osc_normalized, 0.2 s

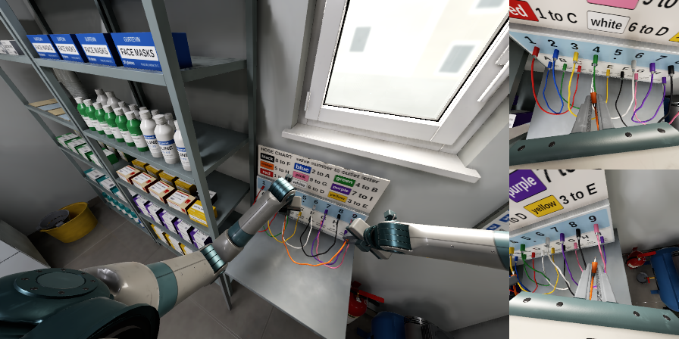R 620 -184 1025, 46 15 -88, -36 -87 -34, 12. L 654 83 1027, 41 -5 -91, 12 -99 11, 12. Base. Camera 136 30 1670, 73 29 -61, 37 -93 0

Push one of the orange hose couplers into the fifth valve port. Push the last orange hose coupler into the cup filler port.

[0.241, -0.006, -0.021, -0.021, -0.032, 0.202, 0.99, 0.218, -0.186, 0.020, 0.099, -0.005, -0.202, 1.00, 0.000, 0.000, 0.000]
